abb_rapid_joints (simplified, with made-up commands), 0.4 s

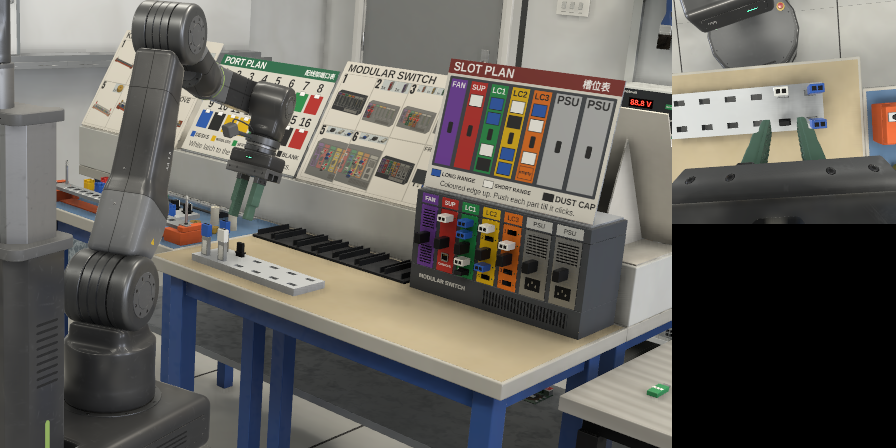R joints -13 32 72 8 94 24, 507 65 104, -33 7 -94, 21 98 0, 30. Torso joints 286. Base. Camera -1108 -1046 574, 85 47 -24, 50 -86 7
MoveAbsJ [-12.6,31.6,72.4,8.0,94.1,24.0], v10, fine, tool0;
g_MoveTo 30.5;
Set_torso [286.3];
Set_base [0.0,0.0,0.0];

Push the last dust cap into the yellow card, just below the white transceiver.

MoveAbsJ [-12.5,32.9,74.4,7.9,90.9,23.5], v60, fine, tool0;
Set_base [0.1,0.0,0.0];
